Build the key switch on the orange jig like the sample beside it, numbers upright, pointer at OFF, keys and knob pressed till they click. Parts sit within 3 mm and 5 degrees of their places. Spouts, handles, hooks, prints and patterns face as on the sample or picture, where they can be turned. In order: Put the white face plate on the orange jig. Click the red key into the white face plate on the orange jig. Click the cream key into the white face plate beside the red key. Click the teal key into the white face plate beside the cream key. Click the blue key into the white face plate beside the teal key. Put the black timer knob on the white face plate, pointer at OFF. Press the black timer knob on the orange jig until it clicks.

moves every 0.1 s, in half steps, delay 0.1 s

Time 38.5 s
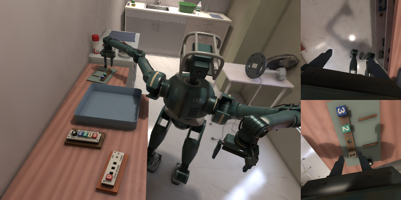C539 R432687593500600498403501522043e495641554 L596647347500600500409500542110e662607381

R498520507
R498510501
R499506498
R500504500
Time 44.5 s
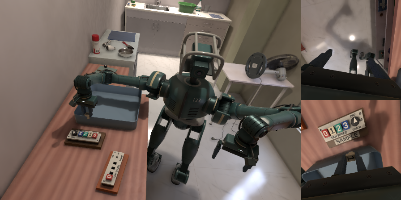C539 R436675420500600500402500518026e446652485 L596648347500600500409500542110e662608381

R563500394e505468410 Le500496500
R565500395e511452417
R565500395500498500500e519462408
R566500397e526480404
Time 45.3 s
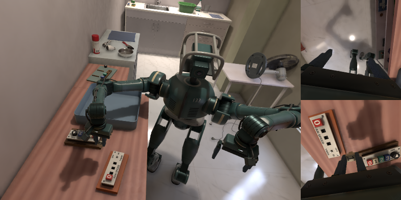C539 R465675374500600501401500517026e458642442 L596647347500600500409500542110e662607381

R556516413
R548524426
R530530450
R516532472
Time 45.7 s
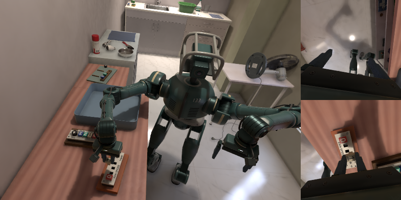C539 R476679356500600501401500517026e470643427 L596647347500600500409500542110e662607381

R505524490
R501516497
R500510500
R500508500
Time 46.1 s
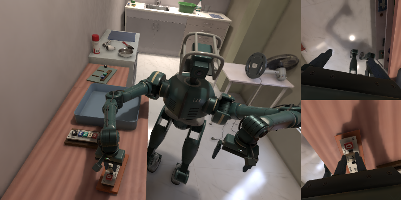C539 R478684353500600500401500517026e470645426 L596647347500600500409500542110e662607381

hold
R500504500
hold
hold
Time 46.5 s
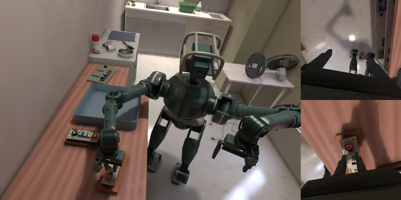C539 R478685353500600500401500517026e470645426 L596647347500600500409500542110e662607381

hold
R500502500500498500500
R500506500
R500510500502498499500
R500512500
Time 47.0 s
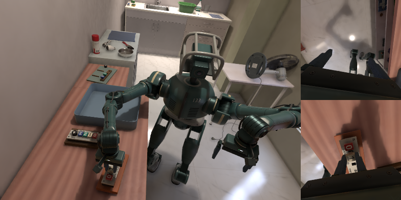C539 R478686353500600500401500516026e470646426 L596647347500600500409500542110e662607381

R500512500500500500500
R500510500
R500510500
R500510500e498496501
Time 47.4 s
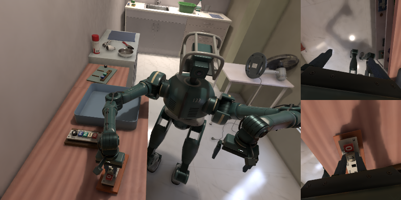C539 R478688353500600500401500516026e470647427 L596647347500600500409500542110e662607381

hold
hold
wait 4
R499500503
hold
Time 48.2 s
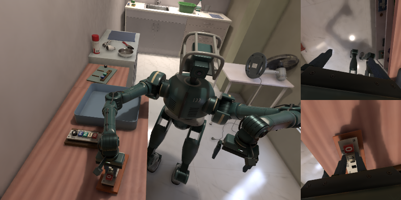C539 R478689353500600500401500516026e470647427 L596647347500600500409500542110e662607381

hold
R501506502
R501512502
R501516502
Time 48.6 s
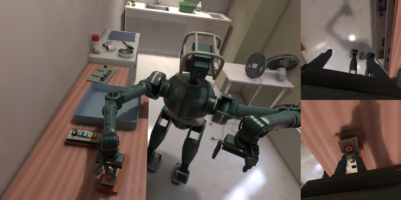C539 R478690353500600500401500516026e469647427 L596647347500600500409500542110e662607381

R501518502
R501522502
R499526503
hold
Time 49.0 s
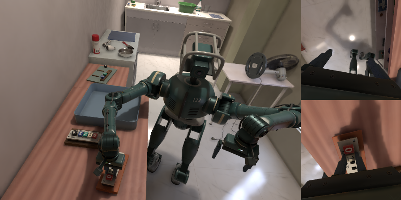C539 R478691353500600500401500516026e469648427 L597647347500600500409500542110e662607381

hold
R499516503
R499508503
R499502503
R499496503
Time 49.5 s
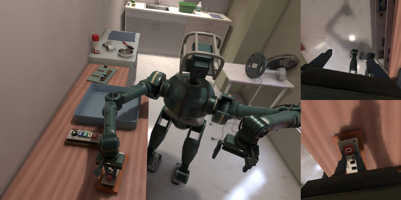C539 R478691353500600500401500516026e469648427 L596648347500600500409500542110e662607381

hold
hold
R499496503502500499510
R499496503502500499508
R501496502
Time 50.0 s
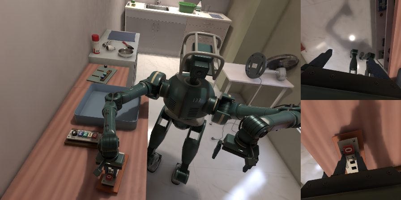C539 R477690354500600500401500516034e469648427 L596647347500600500409500542110e662607381

hold
R500492500
R497474503
R486462523
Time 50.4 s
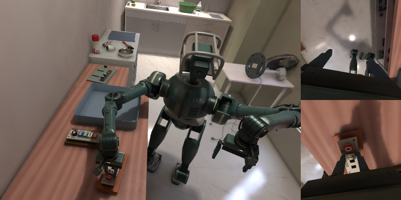C539 R477688354500600501401500516034e470646427 L596647347500600500409500542110e662607381

R465462555
R446472582500500500509
R437484598e432500597
R433494605500502500500e437502604
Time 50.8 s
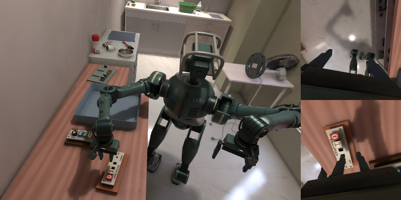C539 R465682373500600500401500516043e457645442 L596648347500600500409500542110e662607381

R432498608e446504607
R432500608
R432502608
R432500608
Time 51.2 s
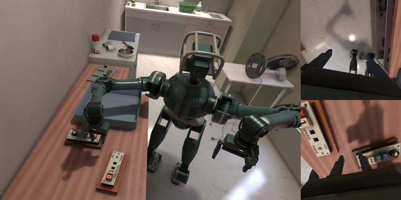C539 R452681394500600500401500516043e448647466 L596648347500600500409500542110e662607381

R432500610500502500500
R434500609
R437500610
R442500613502502499500
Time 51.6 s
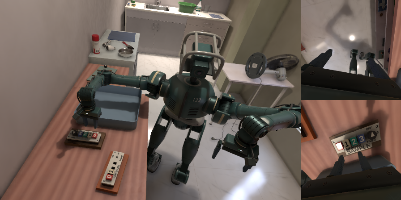C539 R436682421500600499402500517043e446649490 L596647347500600500409500542110e662607381

R447500616
R451500616
R455498617
R460498620500502500500e535506590
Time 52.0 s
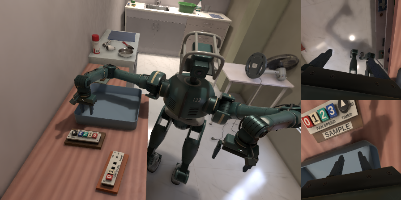C539 R426681447500600499402501518043e451649511 L596647347500600500409500542110e662607381

R466500624e540510586
R472500624e542510579
R477500625503502501500
R483502625e558486576 Le502500499
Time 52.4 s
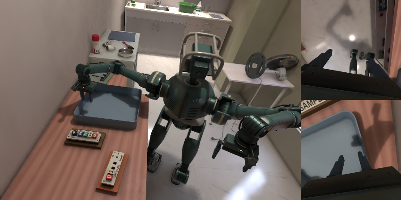C539 R420682475500600499402500520043e461651530 L596647347500600500409500542110e662607381

R490500625500502500500e567460573
R494498626e574450569
R498498626e578446559
R505498627e572462548
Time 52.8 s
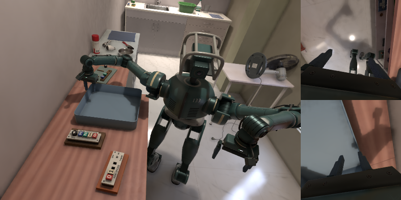C539 R419682499500600498402501520043e477641545 L596647347500600500409500542110e662607381

R509498627e568486541
R511500627500502500500
R515500625
R515500625502502499500
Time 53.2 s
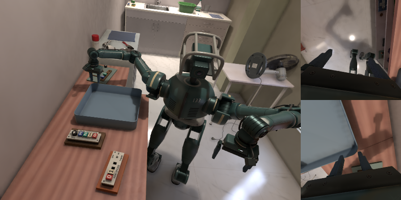C539 R422682527500600498402500521043e491639553 L596647347500600500409500542110e662607381

R515498625
R515502625
R515506625
R514512615
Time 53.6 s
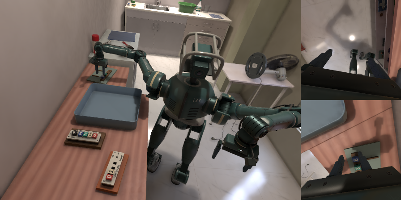C539 R425683558500600498402500522043e499640556 L596647347500600500409500542110e662607381

R511520599
R508528571
R505532542
R502528520
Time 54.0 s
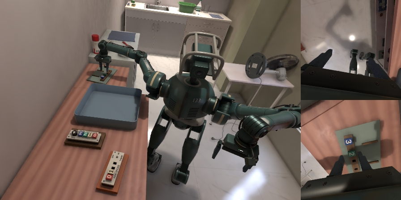C539 R427688571500600498402500522043e500642556 L596647347500600500409500542110e662607381

R500520506
R498510501
R499506498
R499504498
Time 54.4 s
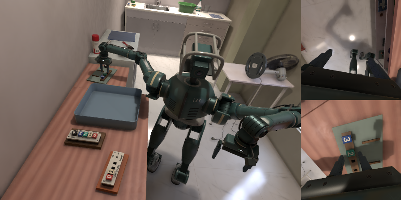C539 R427691572500600499402500522043e500644557 L596647347500600500409500542110e662607381

hold
hold
hold
R500510500
R499518498499502498500
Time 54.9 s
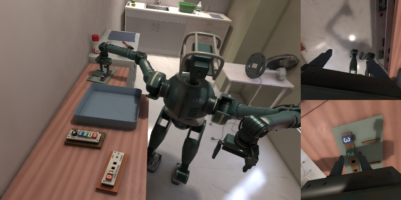C539 R427692572500600499402500522043e500644557 L596647347500600500409500542110e662607381

R500524500
R500524500500500500500
R502516499
R500508500
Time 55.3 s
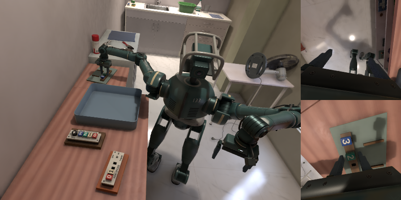C539 R427697572500600499403501522043e500646557 L596647347500600500409500542110e662607381

hold
R500502500
R500500500500500500474
hold
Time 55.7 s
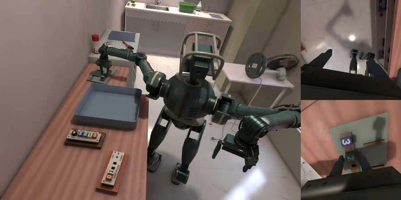C539 R427697572500600499403501522038e500647557 L596647347500600500409500542110e662607381

R500500500
hold
hold
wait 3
R500484500
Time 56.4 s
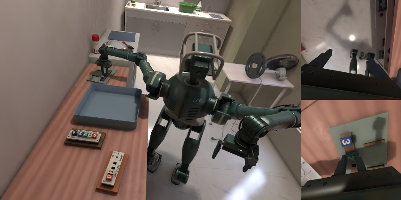C539 R427697572500600499403501522026e500647557 L596647347500600500409500542110e662607381

R499464498
R498440488
R497424472
R493426439
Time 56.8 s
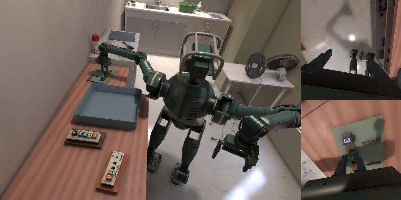C539 R427685569500600499403501522026e499641556 L596647347500600500409500542110e662607381

R488438409
R486460391
R486480383
R485494379498498501500
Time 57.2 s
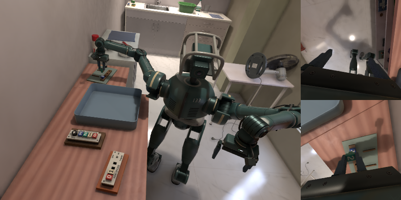C539 R424675547500600499403501522026e496637554 L596647347500600500409500542110e662607381

R485500379
R485502379
R485502379
R486500376500498500500e448486468
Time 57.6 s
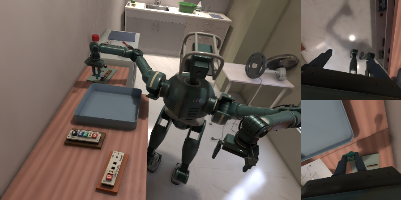C539 R421675523500600499402500521026e487636550 L596647347500600500409500542110e662607381

R486500378e448474462
R490502377e444482457
R497502377e442502456
R502500380498498501500
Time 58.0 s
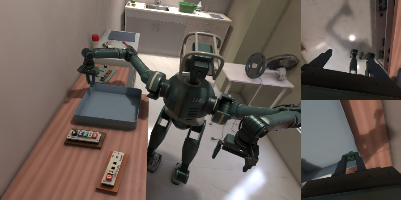C539 R419675496500600500402501521026e474633541 L596648347500600500409500542110e662607381

R506500381
R512502379
R518502379
R523500381
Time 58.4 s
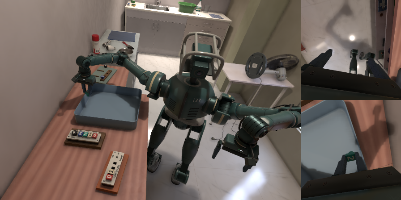C539 R420675470500600500402500520026e460639527 L596647347500600500409500542110e662607381

R528500384
R529502399500498500500
R528502416
R529500421e475528428 Le500500500
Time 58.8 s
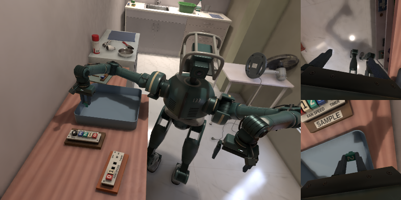C539 R426675446500600500402500519026e450652508 L596647347500600500409500542110e662607381

R538500408e480506424 Le500500500
R548498394e480498412
R555500390500498500500e485496406
R558500393e493498406
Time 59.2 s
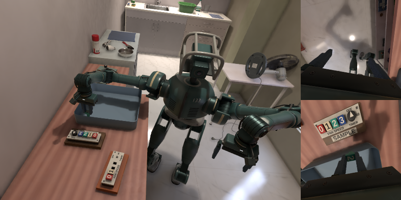C539 R436675425500600501402500519026e446652489 L596647347500600500409500542110e662607381

R563500396e499484412 Le500500500
R568500398498498501500e507468416
R571498400e512452420
R569500400e519454416
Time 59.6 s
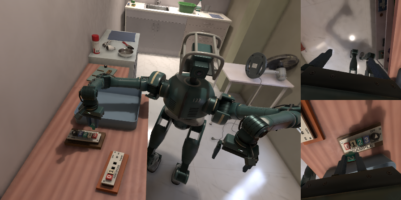C539 R450675402500600500401500517026e447646469 L596647347500600500409500542110e662607381

R569500400e527470407
R571502400499498498500
R569504400
R568508403
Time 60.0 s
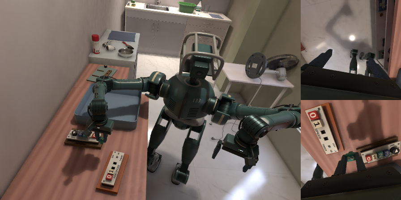C539 R467675377500600501401500517026e455641448 L596647347500600500409500542110e662608381

R561516415
R551524429
R531530452
R517532474
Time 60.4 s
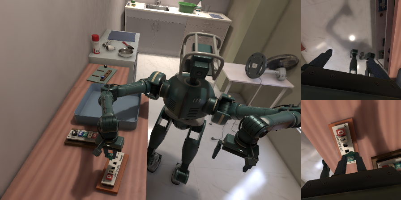C539 R477679362500600501401500517026e465643433 L596647347500600500409500542110e662608381

R507524489
R501514497
R500510500
R501508502
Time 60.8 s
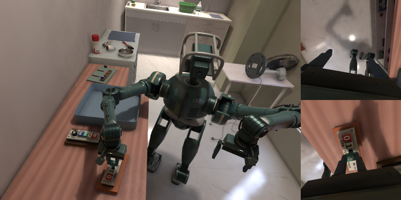C539 R479684360500600500401500517026e465645432 L596647347500600500409500542110e662608381

R501504502
R500502500
hold
hold
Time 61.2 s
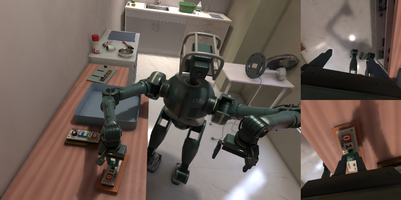C539 R479685360500600500401500517026e465645432 L596647347500600500409500542110e662608381

R500500500
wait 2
R500504500
R498508501
R498510501
R500512500e497498505
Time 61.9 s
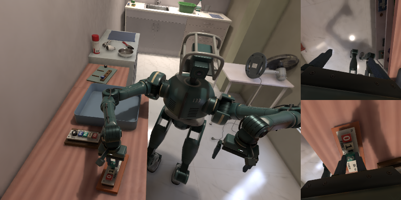C539 R479686360500600500401500517026e465646432 L596647347500600500409500542110e662608381

R500512500
R500508500
R499510498
R499510498
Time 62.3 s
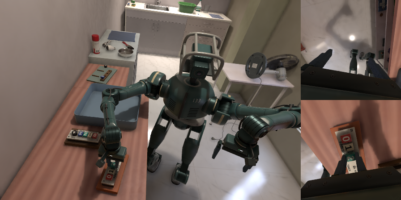C539 R479688360500600500401500517026e464646433 L596647347500600500409500542110e662608381

R500514500
R501516502
R501518502
R501518502
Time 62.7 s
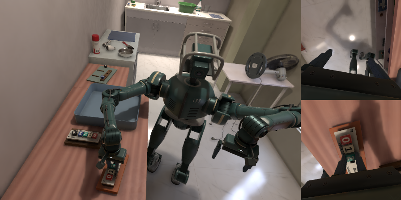C539 R479691360500600500401500517026e464647433 L596647347500600500409500542110e662608381

R500522500
R499524503
R499526503
hold
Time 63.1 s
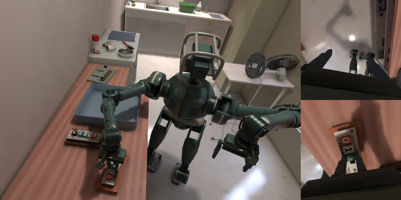C539 R479691360500600499401500517026e464647433 L597647347500600500409500542110e662608381

R499518503
R499510503
R499502503
R499498503
R499496503
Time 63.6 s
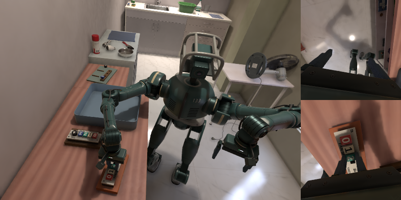C539 R479691360500600500401500517026e464647433 L596647347500600500409500542110e662608381

hold
hold
R499496503500500500510
R499496503500500500508
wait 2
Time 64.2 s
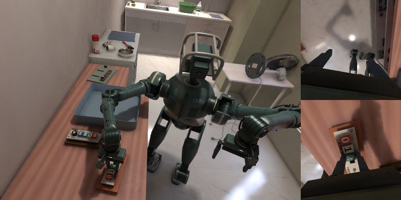C539 R478691360501600500401501517034e464647433 L596647347500600500409500542110e662608381

R500490500
R499474503
R486462521
R464464551
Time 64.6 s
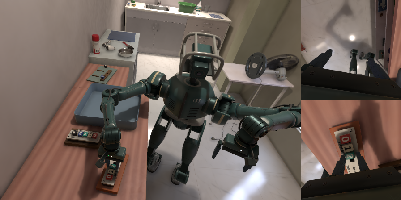C539 R478687361500600500401500517034e463645435 L596647347500600500409500542110e662608381

R445472576500500500509
R433484593e446494588
R430494602
R428498605502502499500
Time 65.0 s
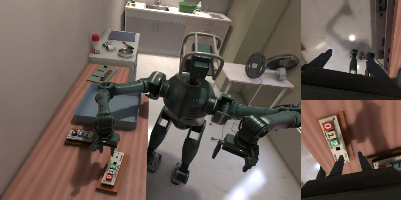C539 R466682379500600499401500517043e452645454 L596647347500600500409500542110e662607381

R428500603
R428500603500502500500
R428500605
R428500605
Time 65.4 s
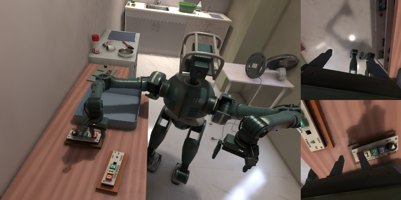C539 R450682402500600499402501518043e446647477 L596647347500600500409500542110e662607381

R432500603503502501500
R435500607
R441500611500502500500
R446498614500502500500
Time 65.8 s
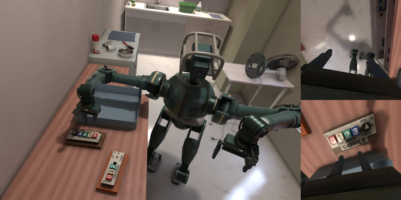C539 R434682428500600499402500519043e447649499 L596647347500600500409500542110e662607381

R451498616
R455500617502502499500
R462500619
R467500622500502500500e543514581 Le500500500
